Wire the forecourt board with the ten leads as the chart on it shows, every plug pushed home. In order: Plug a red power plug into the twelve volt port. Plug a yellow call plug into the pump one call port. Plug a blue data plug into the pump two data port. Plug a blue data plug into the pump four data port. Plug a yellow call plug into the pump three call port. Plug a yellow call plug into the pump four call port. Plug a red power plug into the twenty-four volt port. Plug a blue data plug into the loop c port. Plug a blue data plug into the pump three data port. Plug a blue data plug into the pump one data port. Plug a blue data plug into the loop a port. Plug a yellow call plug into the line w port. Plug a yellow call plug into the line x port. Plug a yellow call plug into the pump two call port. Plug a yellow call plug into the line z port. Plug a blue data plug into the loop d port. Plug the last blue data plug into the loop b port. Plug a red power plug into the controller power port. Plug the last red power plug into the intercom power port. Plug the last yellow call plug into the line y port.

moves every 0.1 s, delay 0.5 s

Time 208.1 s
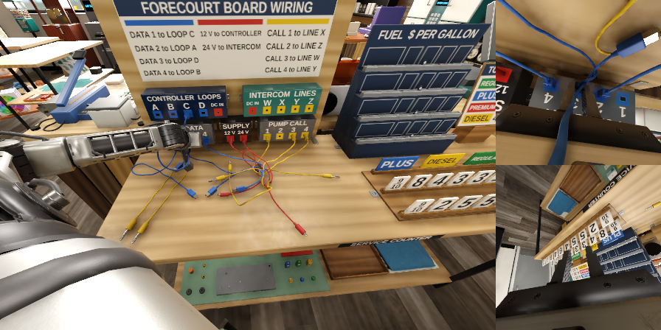C544 R624562273534577554415500553028e617531173 L446605390494566575400500492015e396553303 E532543

L499501509
L499501512502500500500
L499501514
L499501515
L499501516502500500500
L498502517
L498502518
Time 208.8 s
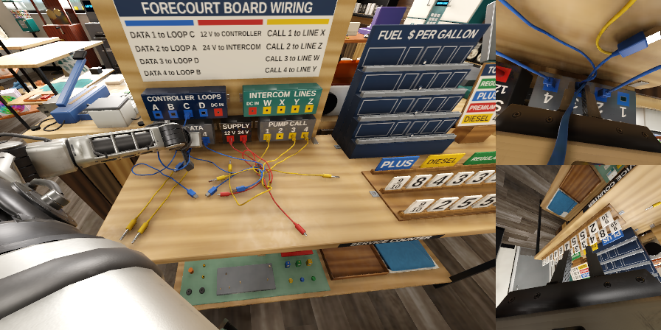C544 R624562273534577554415500553028e617531173 L446605391494565576400500492015e396554304 E532543

hold
hold
L498501517
L499501515503501500500
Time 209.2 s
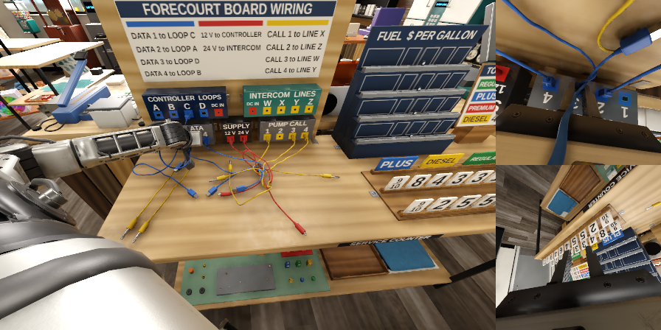C544 R624562273534577555415500553028e617531174 L446605393494565575400500491015e397556305 E532543

L499501512
L499501509502500500500
L500500508501500500500
L500500507
L500500506
hold
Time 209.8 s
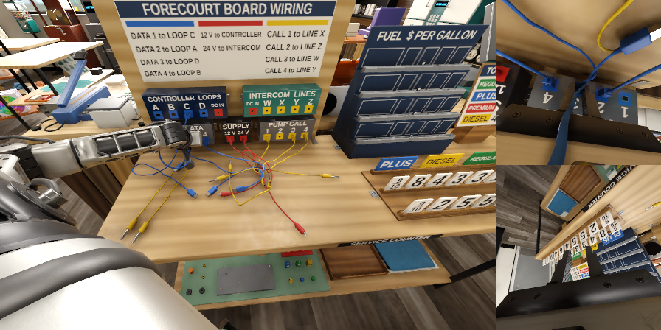C544 R624562273534577555415500553028e616531174 L446605393493566575400500492015e397555305 E532543

hold
L500500507
hold
L499501509
L499501511502500500500
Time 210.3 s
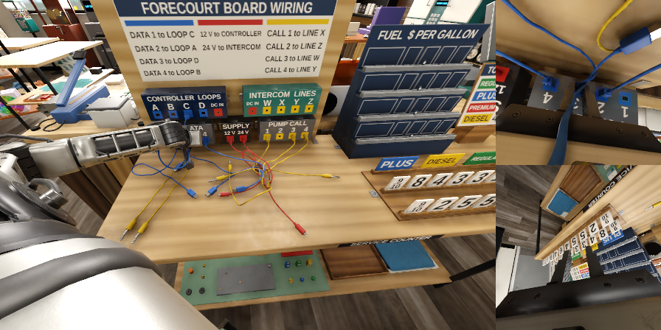C544 R624562273534577554415500553028e616531173 L446605392493566575400499492015e397555304 E532543

L499501513503500500500
L498502515
L498502516
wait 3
L498501515
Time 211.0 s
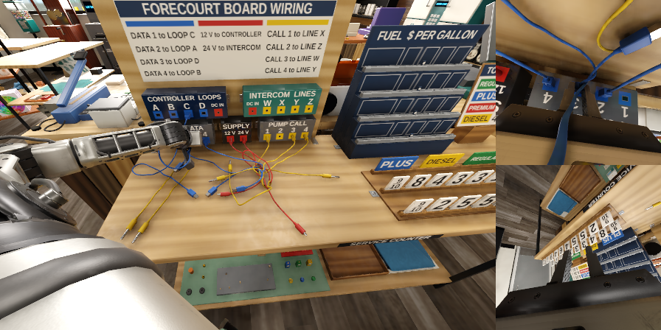C544 R624562273534577555415500553028e617531174 L446605393493566575400499492015e397556305 E532543

L498501513
L499501510502500500500
L499501507
L500500505501500499500
L500500504
hold
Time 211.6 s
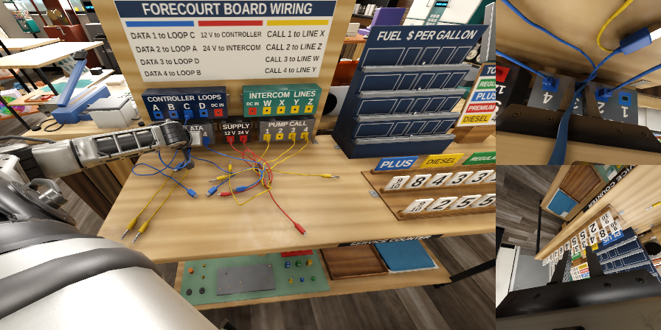C544 R624562273534577555415500553028e617531174 L446605393493566575400499492015e397556305 E532543

L500500504501500500500
hold
hold
L500500502
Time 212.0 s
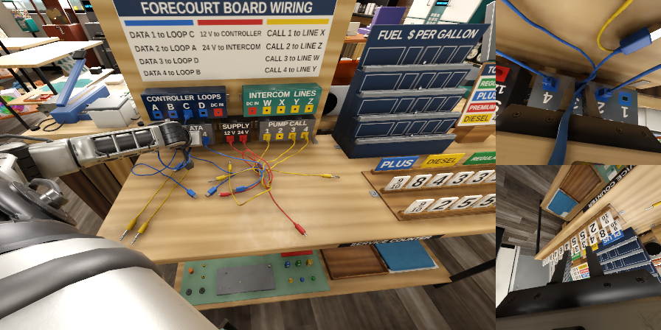C544 R624562273534577554415500553028e616531173 L446605392493566575400500491015e397555304 E532543

L500500501501500500510
L500500500500501500507
hold
L500500500
hold
L500500499
L500500497500500500478
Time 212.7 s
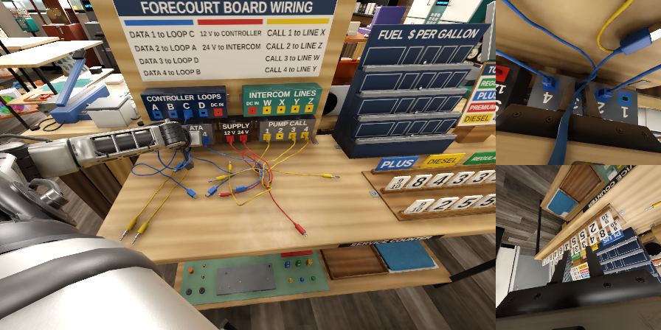C544 R624562273534577554415500553028e616530173 L446605392494565575400500492017e397555303 E532543

hold
hold
hold
hold
hold
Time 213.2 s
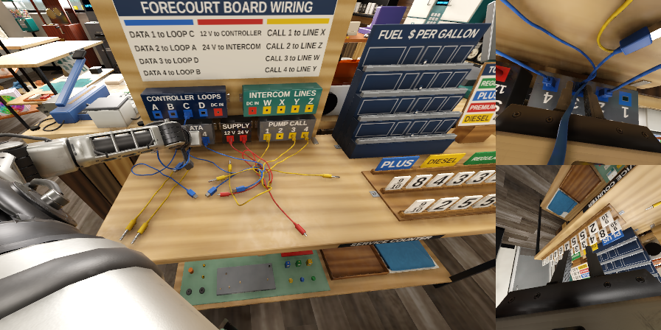C544 R624562273534577554415500553028e616530173 L446605392494565575400500492022e396554303 E532543

L500500499
L500500500500499500500
L500500503501499500500
L499501507
L499501510502500500500
L498501513503500500500
L498502514
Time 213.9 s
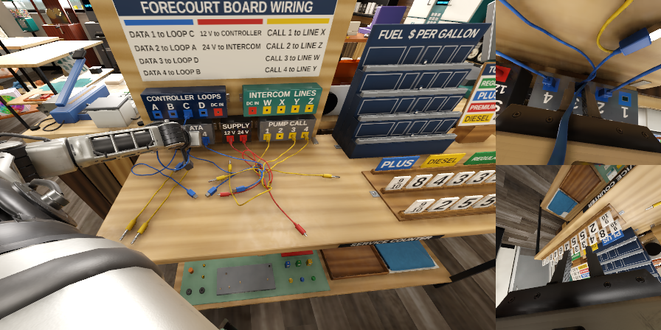C544 R624562273534577554415500553028e616530173 L446605391494565576400500492015e396554303 E532543

L498501515
hold
hold
L498501514
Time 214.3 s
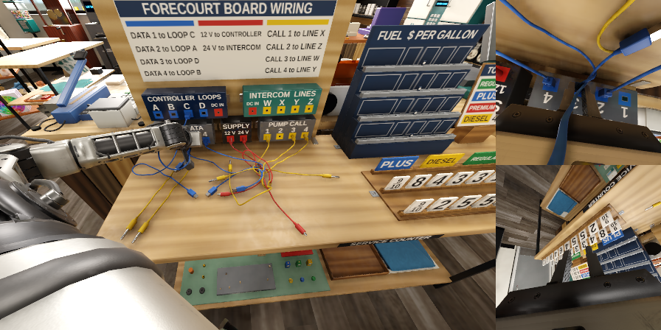C544 R624562273534577555415500553028e616531173 L446605393494565576400500492015e397555304 E532543

L499501512
L499501509502500500500
L500500505501500500500
L500500503
L500500502500500500500
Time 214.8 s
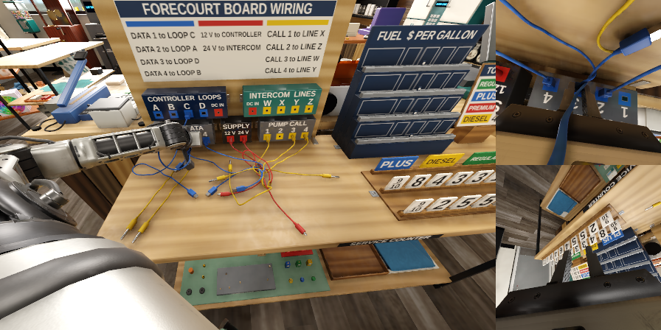C544 R624562273534577555415500553028e617531174 L446605393494565576400500492015e397556305 E532543

hold
hold
L500500502500500500512
hold
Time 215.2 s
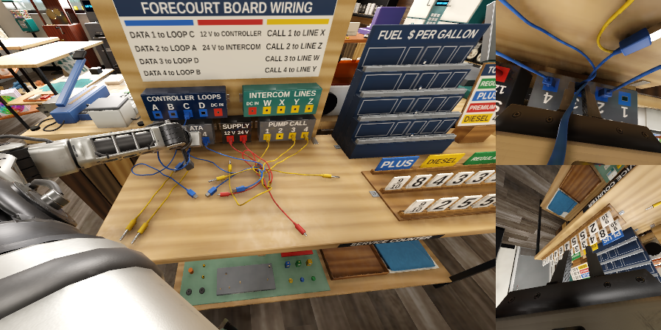C544 R624562273534577554415500553028e617531173 L446605392493565576400500492015e397555304 E532543

hold
hold
hold
L501500499
L501499498
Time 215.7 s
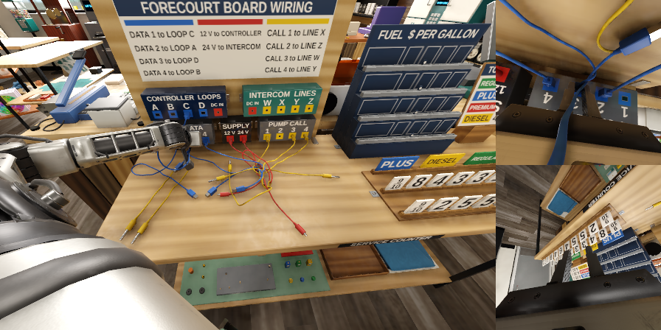C544 R624562273534577554415500553028e616530173 L446605392493565575400500492017e397555303 E532543

L501496494
L501493490
L505491486500499503500
L509491482498497506500
L514495481497495509500
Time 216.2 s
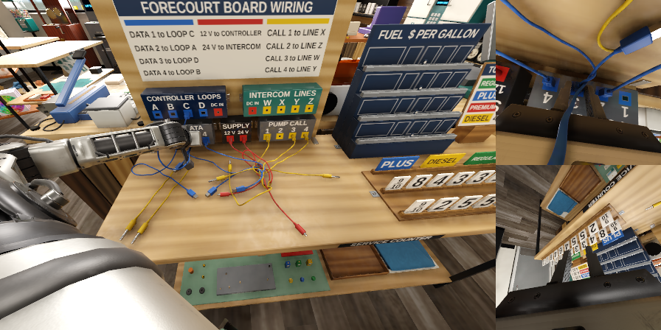C544 R624562273534577554415500553028e616530173 L446605392493565576400500492027e397555303 E532543

L518499482496494512500
L521501483494493515500
L523502483493492516500
L524503483494492515500
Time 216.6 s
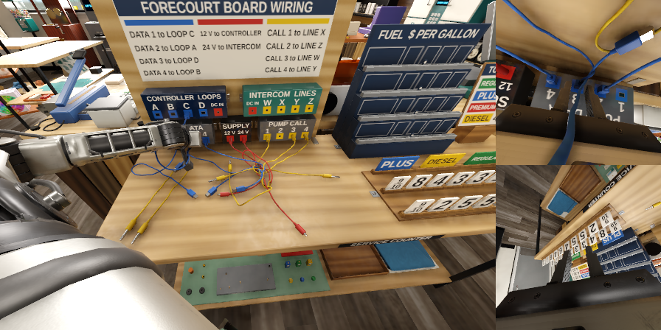C544 R624562273534577554415500553028e617530173 L447602388492565576400498491027e396552303 E532543

L522502483494493514500
L518502485495497510500
L514502489497501506500
L509502492500507500500
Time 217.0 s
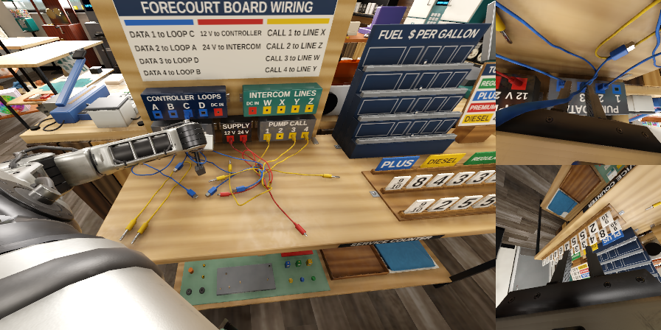C544 R624562273534577554415500553028e617530173 L454601380474567570403480483027e405565307 E532543

L505502495502512495500
L502502496502515492500
L501502497502516491500
L501502498502516490500
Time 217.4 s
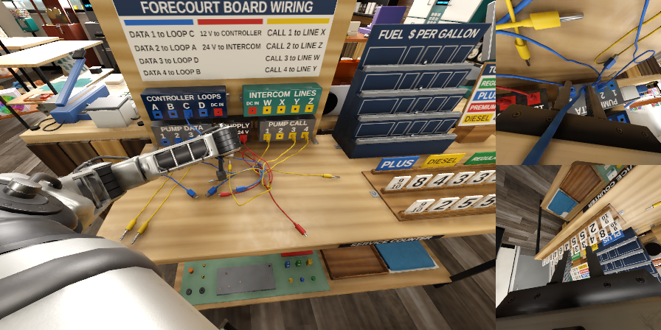C544 R624562273534577554415500553028e616530172 L464602373456565561411460478027e422575313 E532543

L501502498501516490500e466470489
L501502498501516490500
L501502498500516490500
L501502497499516490500
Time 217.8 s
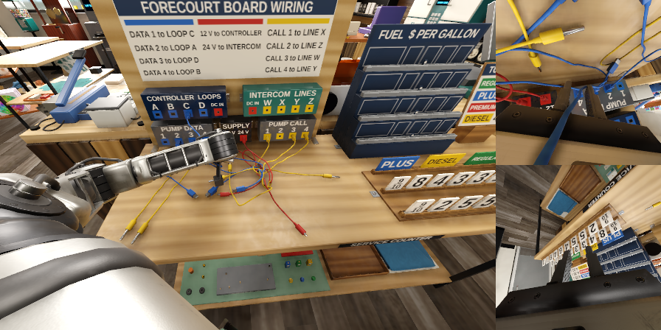C544 R624562273534577554415500553028e617530172 L467603371469567567407465492027e416573310 E532543

L501502498498516490500
L502502498497516490500
L502502498497516490500
L502502497497516490500
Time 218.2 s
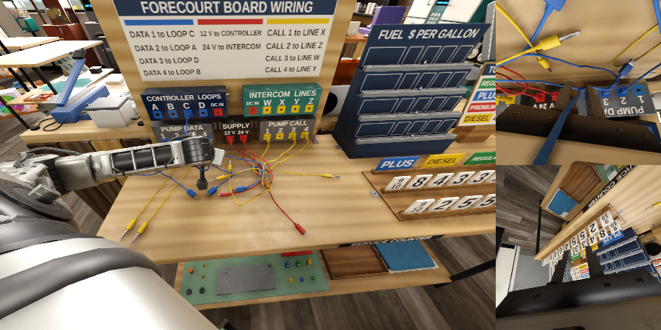C544 R624562273534577554415500553028e617530172 L467604370493568573403477512027e401561305 E532543

L502502497496515491500
L502501498496513493500
L501500498497510494500
L501500499499506496500
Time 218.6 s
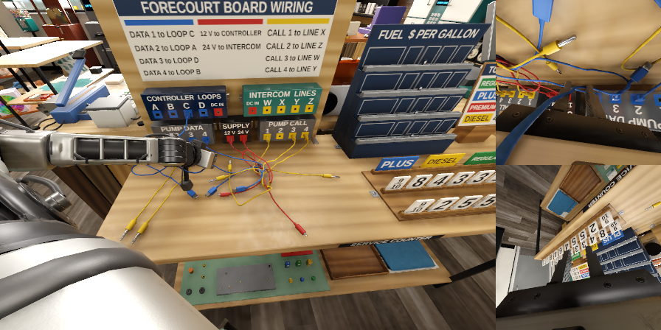C544 R624562273534577554415500553028e617530173 L467605369523569569408493538027e393542303 E532543

L501500500500503498500
hold
hold
hold
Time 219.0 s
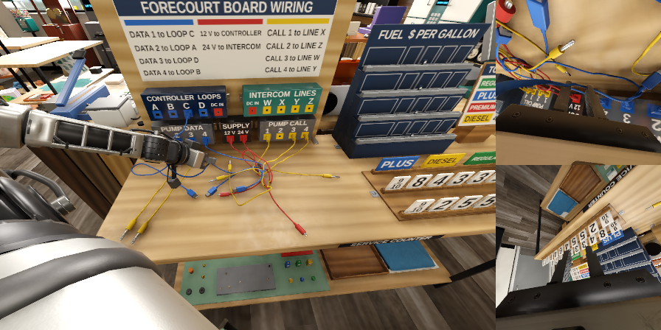C544 R624562273534577554415500553028e616530173 L467606368545568558418507556027e393528303 E532543

hold
hold
hold
L500499502500501501500
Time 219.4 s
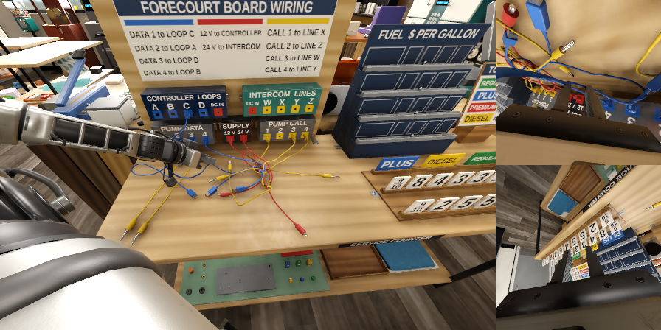C544 R624562273534577554415500553028e617530173 L468606368551566555421510561027e393526303 E532543

L498495507501502502500
L497491512503502503500
L496487518505502505500
L495484521506502506500
L496483519505498505500
L500484514503493503500
L503485508501488502500
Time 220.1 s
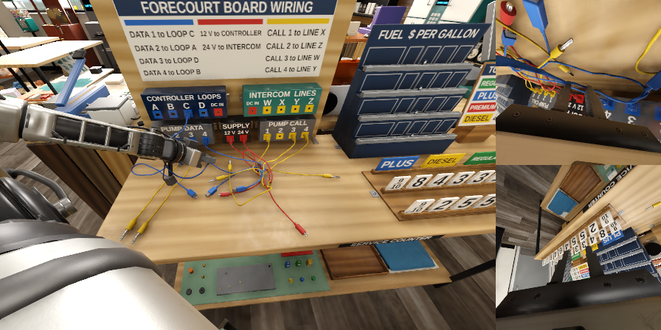C544 R624562273534577554415500553028e617530173 L467605369551567554422509562027e393525304 E532543

L506487503500485500500
L506488501499482499500
L505488500499481499500e507503509
L506488499499481499500e518485517
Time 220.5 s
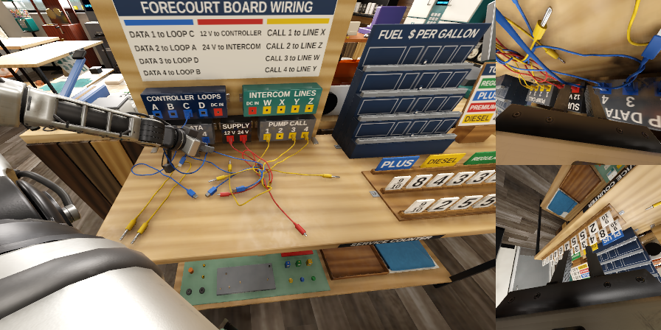C544 R624562273534577554415500553028e616530172 L466599377546566559422498563027e396520306 E532543

L509487499499481499500e523479520
L508485498499483499500e521480516
L506482497500486499500
L504478496500491499500
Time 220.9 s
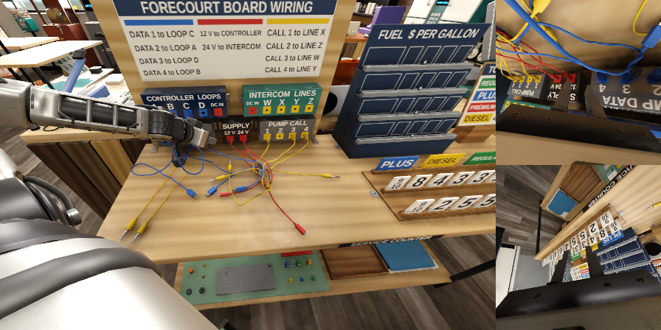C544 R624562273534577554415500553028e616530173 L467593379534566567412497548027e396525307 E532543

L502476495500495499500
L501477495
L501482496
L500490498
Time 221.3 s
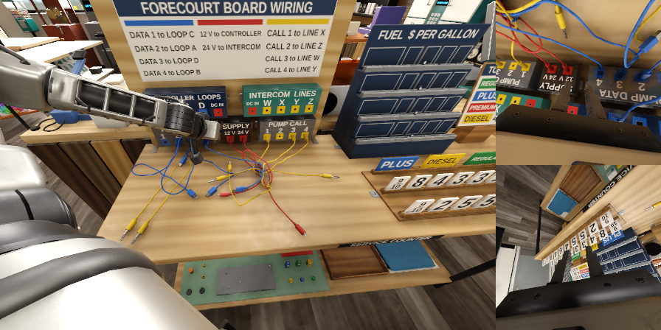C544 R624562273534577554415500553028e616531172 L471587379513567573402499518027e404518314 E532543

L500496499
hold
L500499500
hold
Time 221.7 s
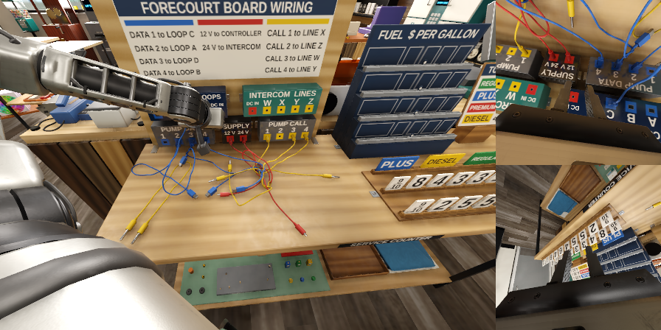C544 R624562273534577554415500553028e616531173 L472577377507567574400500509027e405513313 E532543

hold
hold
L500501500500499500500
L499502499499498500500
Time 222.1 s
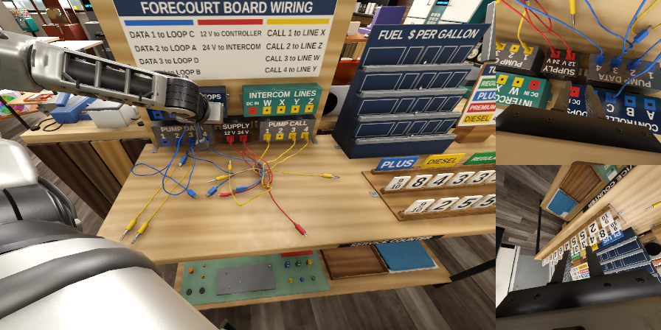C544 R624562273534577554415500553028e616531172 L472575376507567574400500509027e404513312 E532543

L495505496498496500500
L491509493498493500500
L487514489496489500500
L485517487495486500497
L484519486494485500500
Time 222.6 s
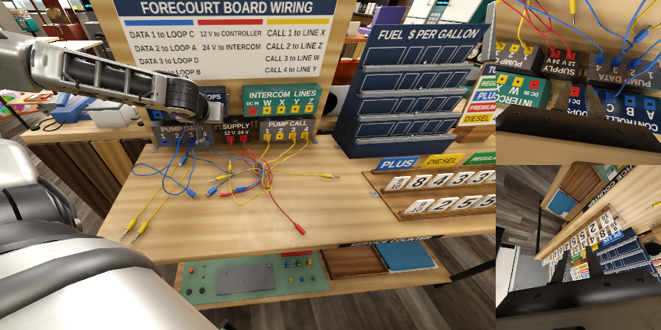C544 R624562273534577554415500553028e616531172 L472575376507567574400500509027e404513312 E532543

L483520486494485500500
L482521490495485499500
L483522495496487499500
L485523502496489499500
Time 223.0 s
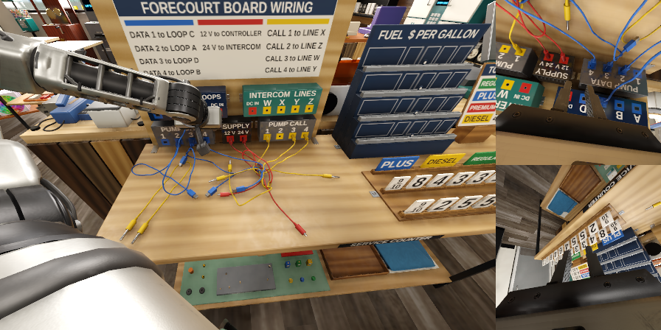C544 R624562273534577554415500553028e617531173 L469577374501569572400501501027e405513313 E532543

L486523508497491499500
L488522511498493499500
L489520511499495500500
L492517510499497500500
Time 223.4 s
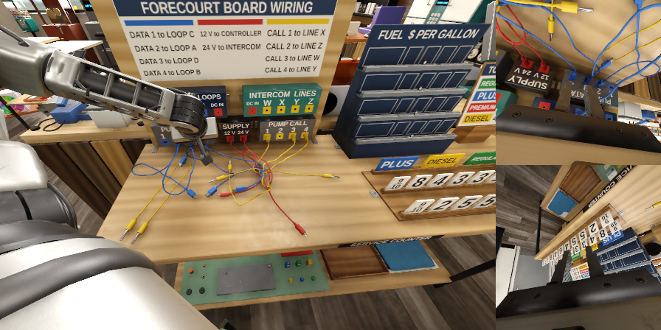C544 R624562273534577554415500553028e616531173 L461587367484575564403500476024e407514315 E532543

L494514508
L496510506
L498508504
L499504503
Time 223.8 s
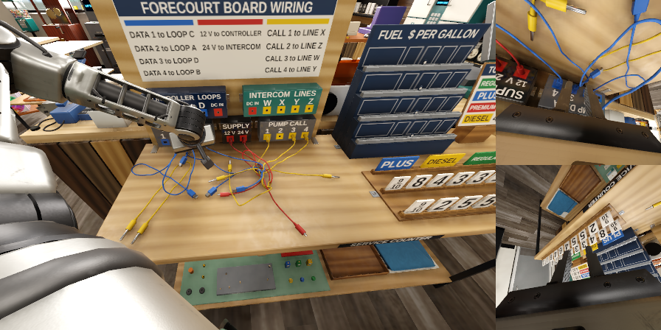C544 R624562273534577554415500553028e616531172 L455597370477578558407500462024e410516318 E532543

hold
hold
L500500500500500500476
hold
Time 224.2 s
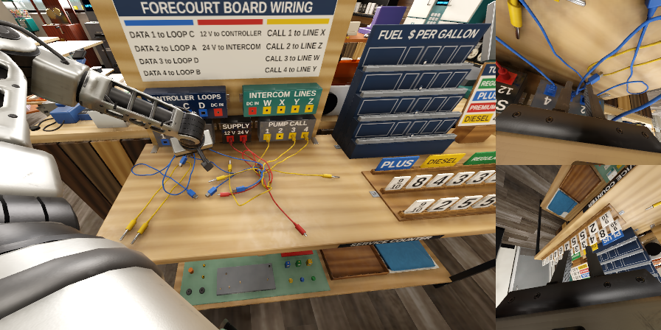C544 R624562273534577554415500553028e616531172 L452603373475579556409500460024e412517320 E532543

hold
hold
hold
hold
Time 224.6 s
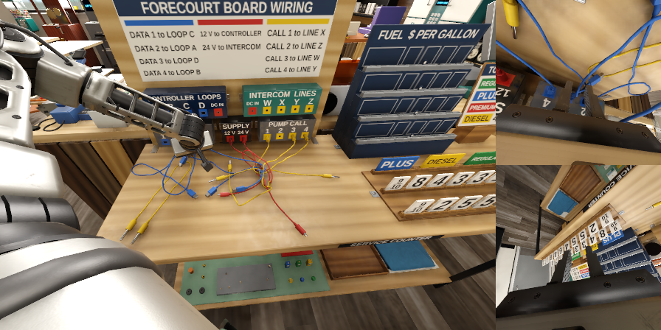C544 R624562273534577554415500553028e616531173 L452604374475579556408500460024e412517320 E532543

L501499499
L502496497
L502493495
L503490493500501500500
L504487491
L505486490500501500500
L505485489500501500500
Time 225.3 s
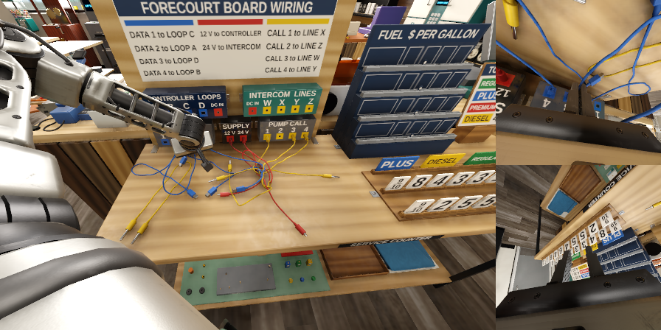C544 R624562273534577554415500553028e616531172 L452604374475579556408500460003e413517320 E532543

L506486489500501500500
L506487488500502500500
L507489486500502500500
L509492483500502500500
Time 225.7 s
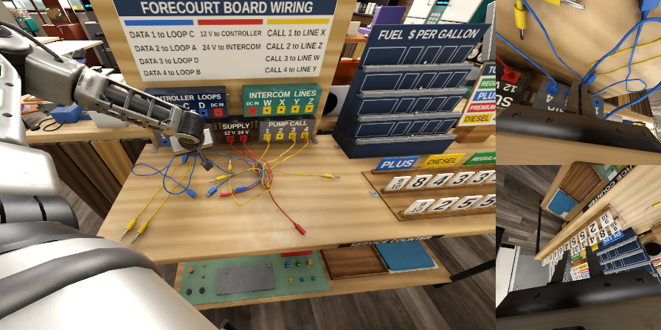C544 R624562273534577554415500553028e617531172 L453600371476579557408500461003e411516319 E532543

L510494481500503500500
L511496479500504500500
L512497478500504500500
L512497479500504500500
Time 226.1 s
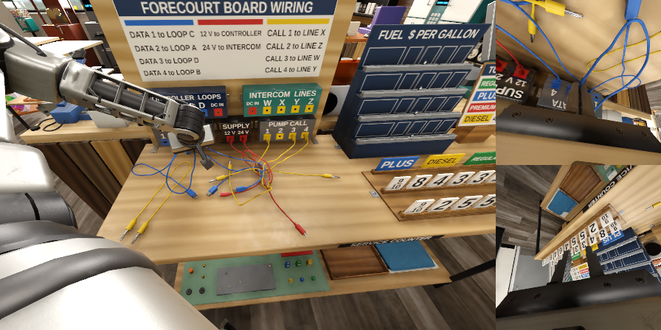C544 R624562273534577554415500553028e616531172 L455594367477579557407500462003e408515316 E532543

L510497482
L506499488500502500500
L503501494
L501501497
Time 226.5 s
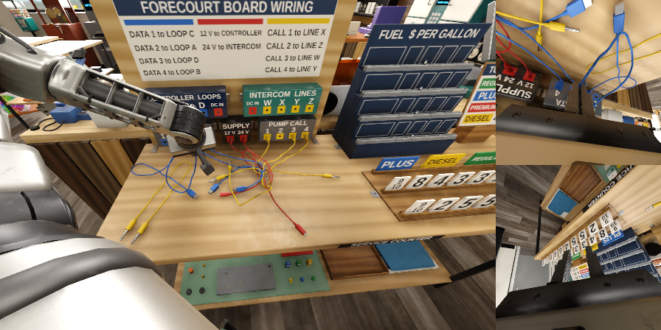C544 R624562273534577554415500553028e617530172 L459592359479579558406500466003e408515316 E532543

L501500499
hold
hold
hold
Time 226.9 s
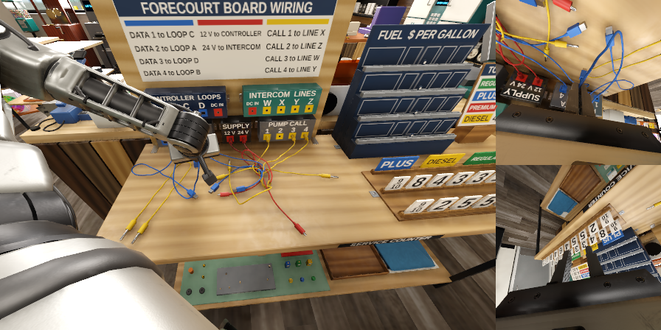C544 R624562273534577554415500553028e616531173 L463591352482579559404500470003e409513317 E532543

hold
hold
hold
hold
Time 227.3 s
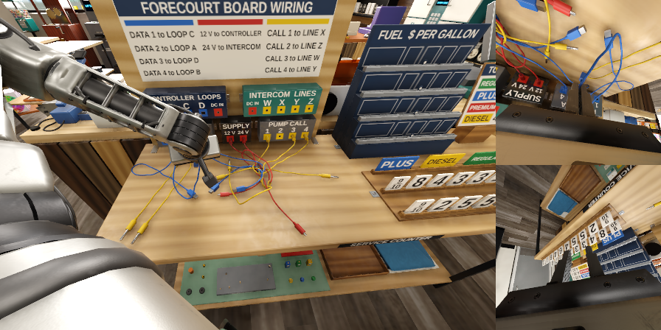C544 R624562273534577554415500553028e616531172 L463591351482579559404500471003e410513317 E532543

hold
hold
hold
hold
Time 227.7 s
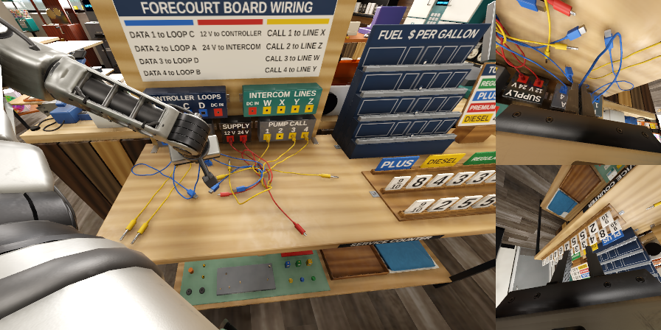C544 R624562273534577554415500553028e616531172 L463591351482579559404500471003e410513317 E532543

hold
hold
hold
hold
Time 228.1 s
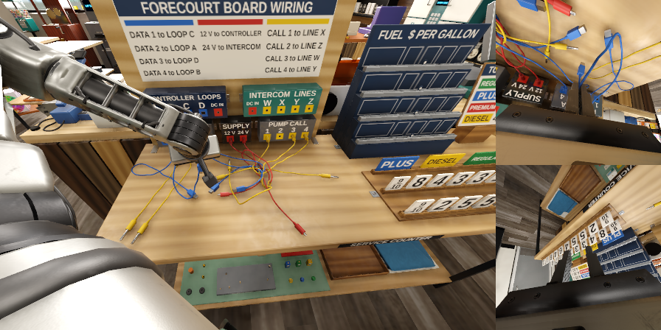C544 R624562273534577554415500553028e616531172 L463591351482579559404500471003e410513317 E532543

hold
hold
hold
hold
